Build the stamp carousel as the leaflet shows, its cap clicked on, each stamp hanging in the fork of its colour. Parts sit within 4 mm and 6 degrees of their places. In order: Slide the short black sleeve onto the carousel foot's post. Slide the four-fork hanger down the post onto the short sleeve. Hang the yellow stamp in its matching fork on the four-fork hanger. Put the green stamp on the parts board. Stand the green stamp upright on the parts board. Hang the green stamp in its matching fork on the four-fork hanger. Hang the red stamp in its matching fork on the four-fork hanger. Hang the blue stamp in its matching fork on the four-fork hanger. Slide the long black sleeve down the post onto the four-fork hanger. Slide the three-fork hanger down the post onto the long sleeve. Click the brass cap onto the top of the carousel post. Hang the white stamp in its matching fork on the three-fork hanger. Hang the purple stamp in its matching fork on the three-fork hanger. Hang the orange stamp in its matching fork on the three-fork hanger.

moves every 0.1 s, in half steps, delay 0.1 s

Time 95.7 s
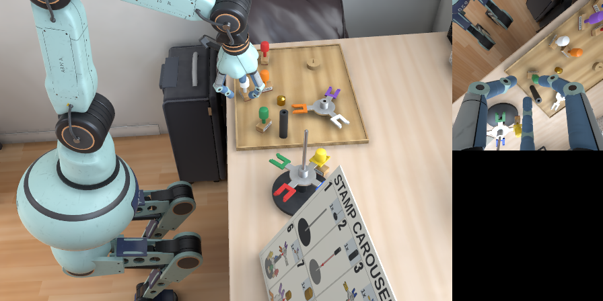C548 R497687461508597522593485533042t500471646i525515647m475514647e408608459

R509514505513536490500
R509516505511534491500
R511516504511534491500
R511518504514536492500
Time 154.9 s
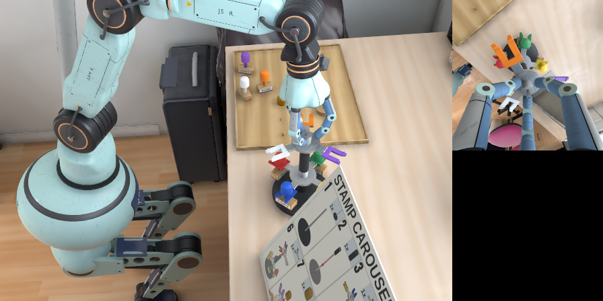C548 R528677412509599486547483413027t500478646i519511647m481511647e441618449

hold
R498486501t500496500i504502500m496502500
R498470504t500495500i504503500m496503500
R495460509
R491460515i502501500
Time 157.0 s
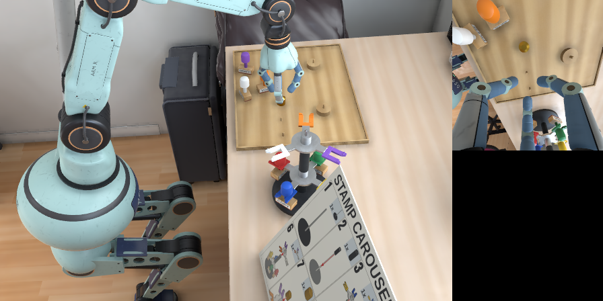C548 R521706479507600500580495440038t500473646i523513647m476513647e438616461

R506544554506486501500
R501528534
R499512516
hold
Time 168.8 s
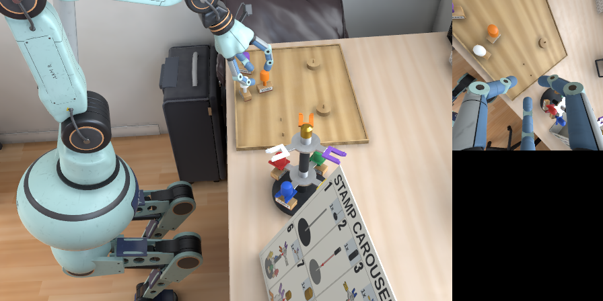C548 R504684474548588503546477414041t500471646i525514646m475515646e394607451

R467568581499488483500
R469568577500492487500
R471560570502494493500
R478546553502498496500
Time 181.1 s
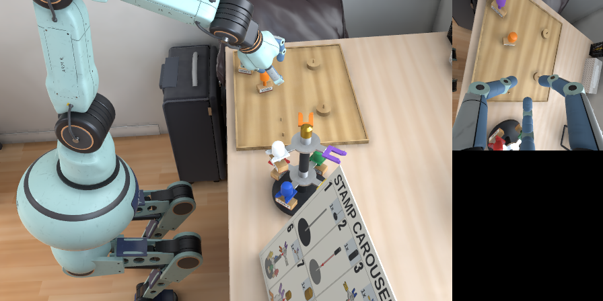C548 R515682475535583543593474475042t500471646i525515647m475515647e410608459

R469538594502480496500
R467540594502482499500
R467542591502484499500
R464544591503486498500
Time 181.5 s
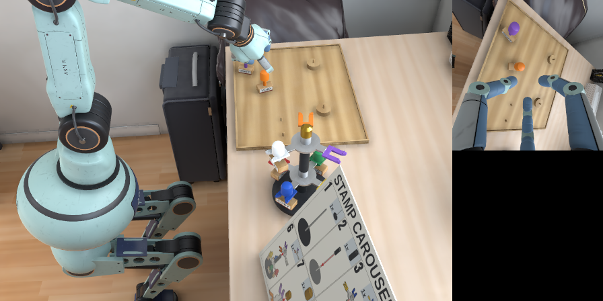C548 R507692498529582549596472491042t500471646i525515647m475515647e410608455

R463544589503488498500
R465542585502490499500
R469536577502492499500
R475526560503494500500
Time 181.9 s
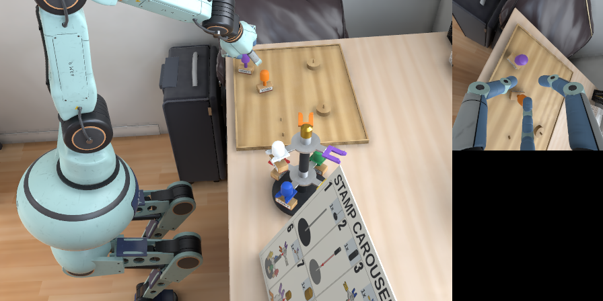C548 R501700515526581552596470498042t500471646i525515647m475515647e413608454

R485518539
R493508518500498500500
R496502505
hold
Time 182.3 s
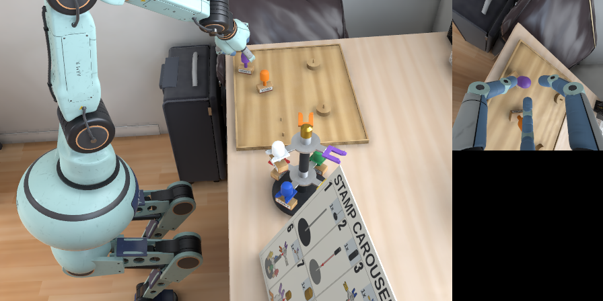C548 R497704524525581553596470500042t500471646i525515647m475515647e416609455

hold
hold
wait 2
R504508502
R508516504
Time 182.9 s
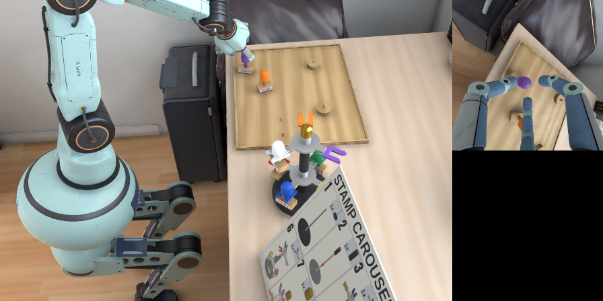C548 R497704524525581553595470501042t500471646i525515647m475515647e416609455

R511524507
R509530508500502500500
R506528508
R504520505
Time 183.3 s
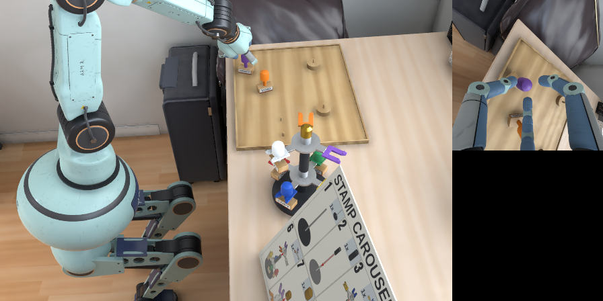C548 R499709526525581553596471500042t500471646i525515647m475515647e421610458

R502510503
hold
hold
Rt500504501i495497500m504497500
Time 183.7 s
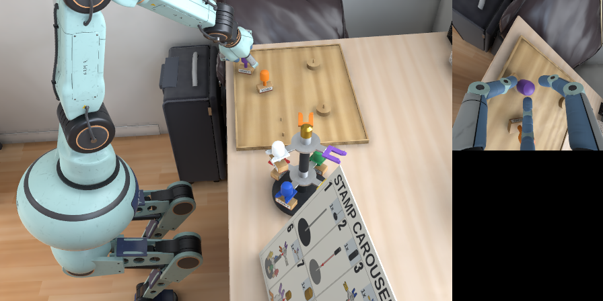C548 R499711526525581553596470500042t500471646i525515647m475515647e422610458

hold
Rt500504500i495497500m505497500
Rt500506500i495497500m505498500
Rt500506500i495497500m505498500
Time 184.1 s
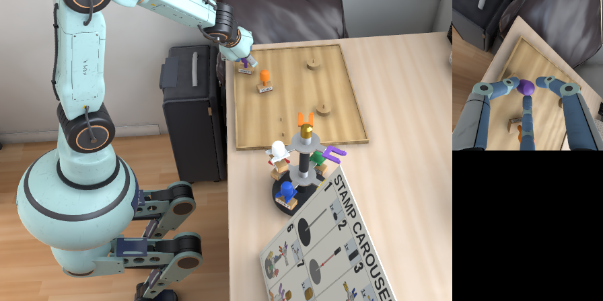C548 R499711526525581553596470500030t500477647i520512647m480511647e422610458

Rt500505500i495497500m505497500
Rt500503500i494497500m505497500
Rt500503498i495497497m504498498
Rt500507497i491495495m507496496
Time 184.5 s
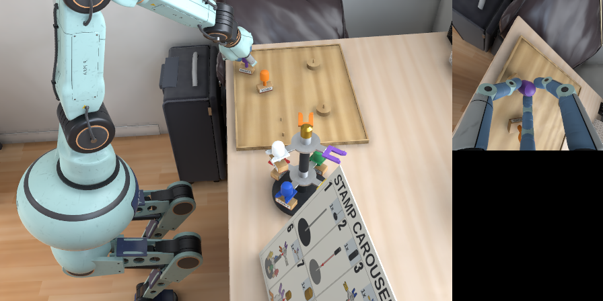C548 R499711526525581553596470500024t500480647i517510648m483510648e422610458

Rt500510495i488493492m511494493
Ri489493494m511494494
Ri490494495
hold
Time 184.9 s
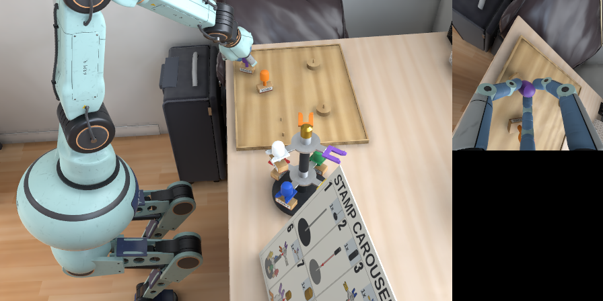C548 R499711526525581553596470500022t500481646i516509646m483510646e422610458

hold
R503490498500502500500
R511478494500506500500
R534468481501512502500
R558464468501518502500
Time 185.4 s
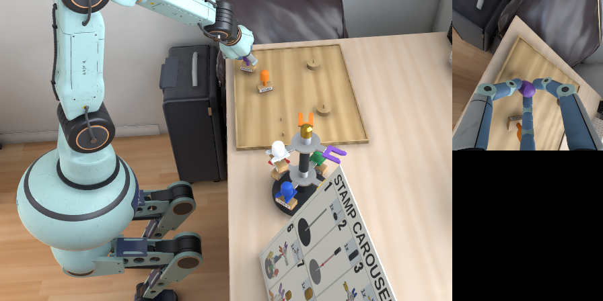C548 R501708525527581552596471497022t500481646i516509646m483510646e421610458

R576460454498522501500
R580458446498524501500
R579458436500528500500
R575462430500532500500
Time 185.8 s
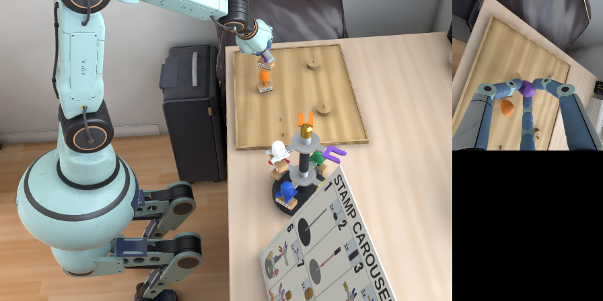C548 R515700516533581548595472484022t500481646i516509646m483510646e423610458

R564464425499536498500
R557468420497540500500
R549472419498540501500
R543476421498540501500
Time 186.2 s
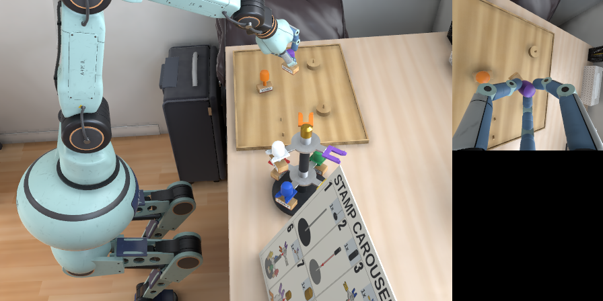C548 R531692498545582536586472457022t500481646i516509646m483510646e424611458

R537480421499540498500
R536480422499540498500
R539480419498540501500
R542480417498540501500i491494496m510493495
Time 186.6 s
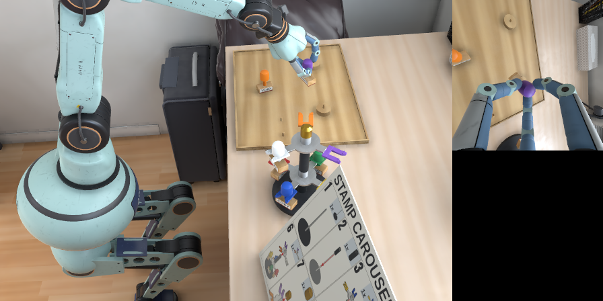C548 R540687480553582522569473433022t500481646i516509646m483510646e424611458

R545480415497538500500
R548478412497538500500
R550476408498538501500
R551476405498538501500
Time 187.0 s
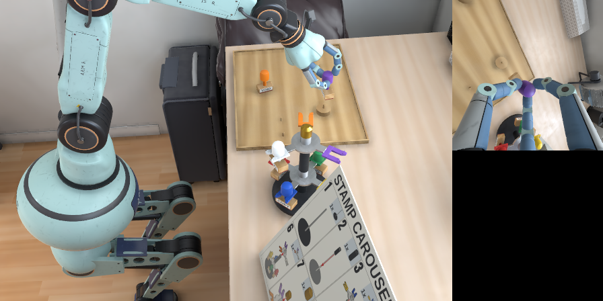C548 R548683463556582508551473418022t500481646i516509646m483510646e429612457

R549476404498538501500
R547476403497536500500
R541478400497534500500
R534480397500534500500
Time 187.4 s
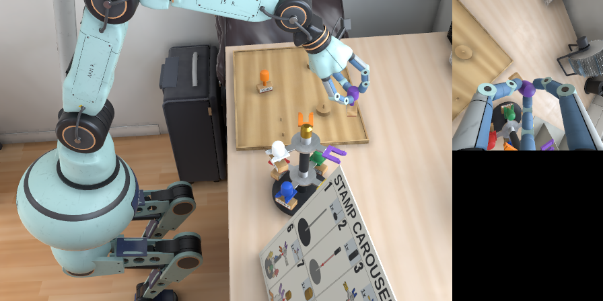C548 R560677439555583490524473407022t500481646i516509646m483510646e441618454

R520482396500534500500
R506486394497534500500
R488492393497532500500
R470500396498532501500
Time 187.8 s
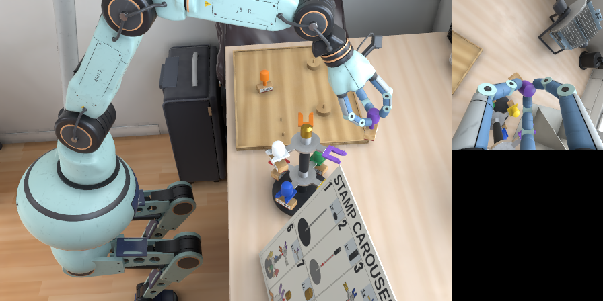C548 R563674415550583476500473404022t500481646i516509646m483510646e447621449

R451504411498530501500
R442510428497526500500
R450510455497520500500
R466508476498514501500
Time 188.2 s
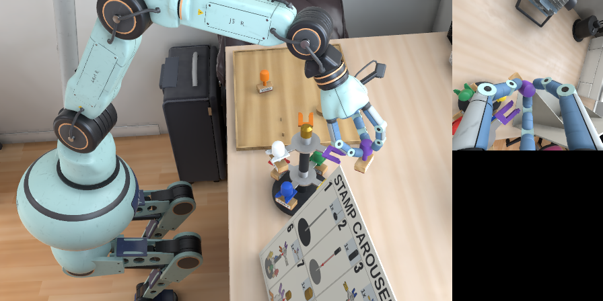C548 R553675397544583466481472406022t500481646i516509646m483510646e443619448

R484504489500508500500
hold
hold
hold
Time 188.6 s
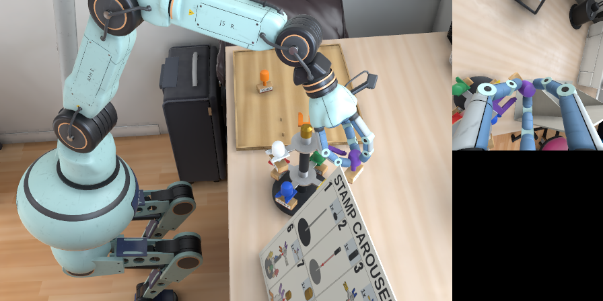C548 R550676395543583464476472407022t500481646i516509646m483510646e442618448

hold
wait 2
R493500508502496503500
R485500517505494506500
R476500521505494506500
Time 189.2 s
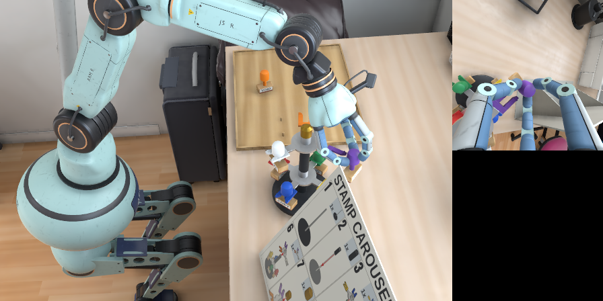C548 R548676397542585466479473406022t500481646i516509646m483510646e441618448

R471500525504494505500
R470502523502496503500
R472504522
R481508515i492493496
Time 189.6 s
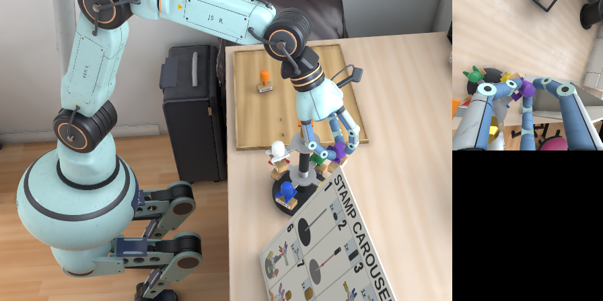C548 R543676401541586469482474405022t500481646i516509646m483510646e437616450

R492510506
R498510501
hold
hold
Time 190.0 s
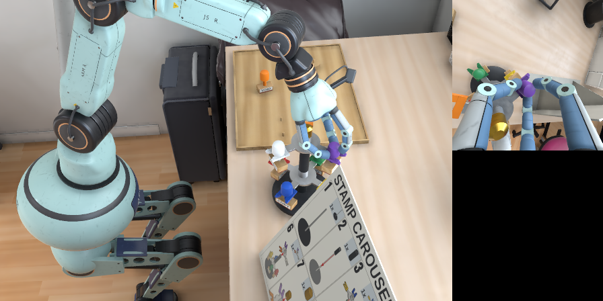C548 R541678403540586469482474405022t500481646i516509646m483510646e434614452

hold
Rt500508497i493495497m508494496
Rt500503499i497498499m503498499
Rt500499500i501500500m499500500
Rt500497500i503501500m497502500
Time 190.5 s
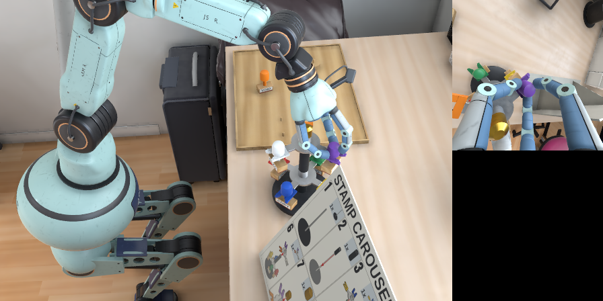C548 R541678403540586469482474405023t500480647i517509647m483510646e435614452

Rt500496500i504502500m496502500
hold
hold
Rm497501500
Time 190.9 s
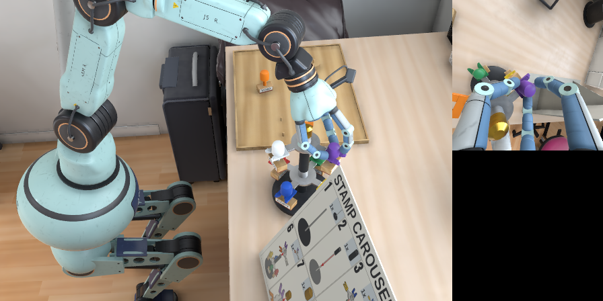C548 R541678403540586469482474405030t500476647i520511647m480511646e435614452

Rm497501500
hold
hold
R498486501t500497500i503502500m495502501
R494470505t500496500i504503500m493503501
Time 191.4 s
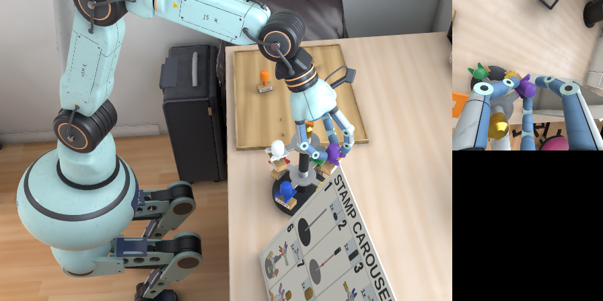C548 R541678403540586469482474405033t500475647i521511647m478512646e435614452

R487448513500498500500t500496500m496502501
R483434523500494500500m500501500
R479430544499490498500
R476438567499488498500
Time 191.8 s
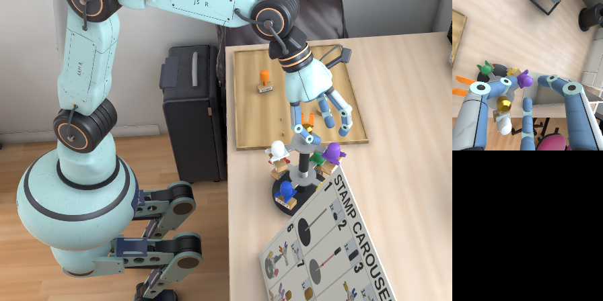C548 R538666407541586470485474405042t500471647i525514647m474515647e431613453

R471458586500484497500
R469480594500482497500
R466502597500480497500
R468520596500480497500
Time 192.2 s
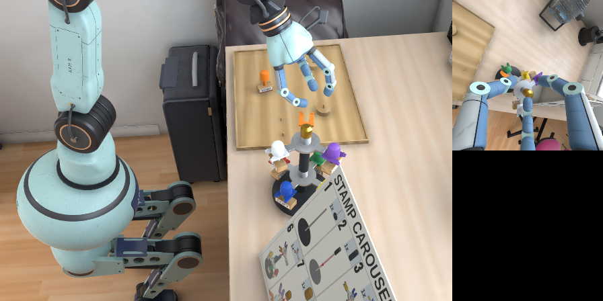C548 R531659429548585476498473404042t500471647i525514647m475515646e415609458

R469532594500480500500
R469540594500480500500
R470546592502480499500
R470550589500480497500
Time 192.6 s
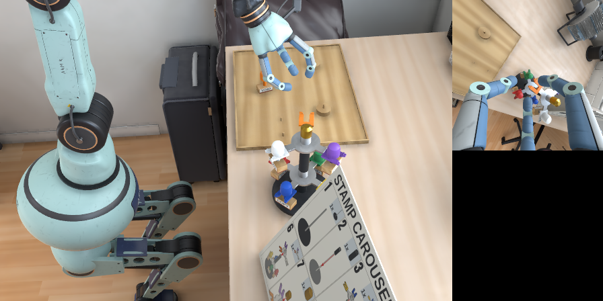C548 R524667449552584482512473405042t500471647i525514647m475515646e405607457

R473552589500480497500
R475554588502480499500
R473554586502478499500
R473556586500476497500
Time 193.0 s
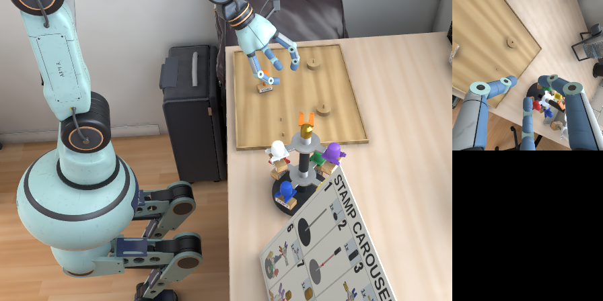C548 R518679468556583490526472408042t500471647i525514647m475515646e402607452

R475556585500476497500
R475558585500476497500
R476560584500480497500
R475560582502484499500
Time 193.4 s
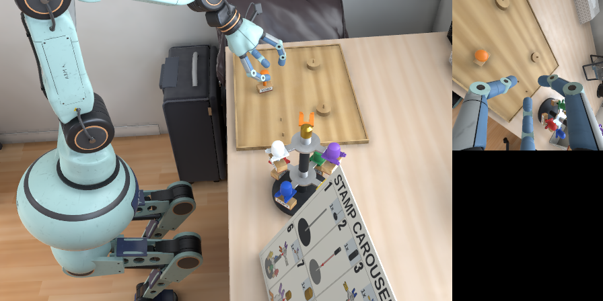C548 R514690485558581498538470413042t500471647i525514647m475515646e404607450

R477556578502490499500
R479550572500494500500
R485538552
R489526534
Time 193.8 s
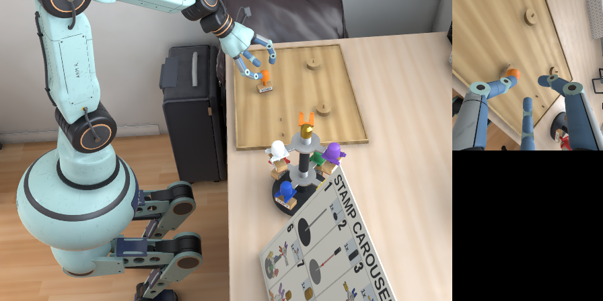C548 R509701501559581502544470415042t500471647i525514647m475515646e413608452

R495512516
hold
hold
hold
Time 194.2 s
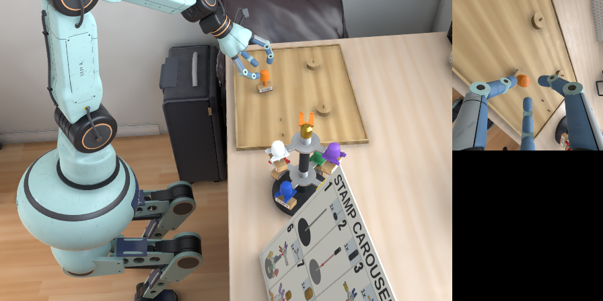C548 R508704505559581502544470415042t500471647i525514647m475515646e416609454

hold
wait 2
R506516501500498500500
R511530501
R514534502
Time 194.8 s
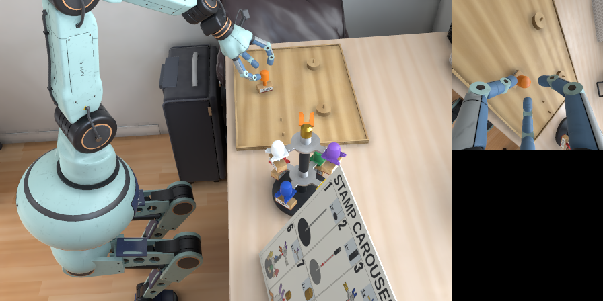C548 R510707505559581503545471416042t500471647i525514647m475515646e418609455

R511532501
R506520501
hold
hold
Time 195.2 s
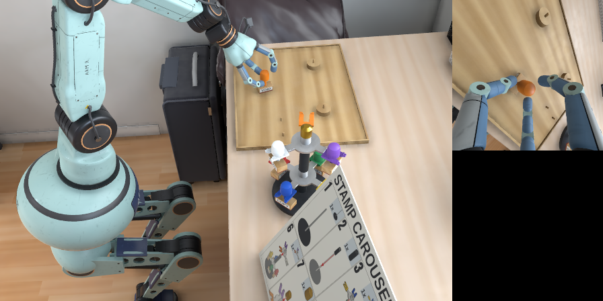C548 R511711505559581503545470416042t500471647i525514647m475515646e421610458

Rt500506500i495497500m504497500
hold
Rt500506500i495497500m504497500
Rt500506500i495497500m504498500
Rt500506500i495497500m504498500
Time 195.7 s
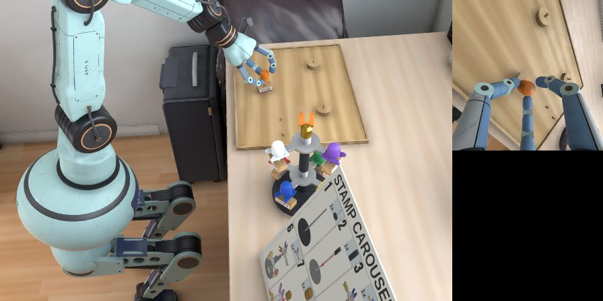C548 R511711505559581503545470416031t500477647i520511647m479512647e421610458

Rt500506500i495497500m504498500
Rt500501499i499499499m504498500
Rt500503498i495497497m504498498
Rt500507497i490495495m508495496
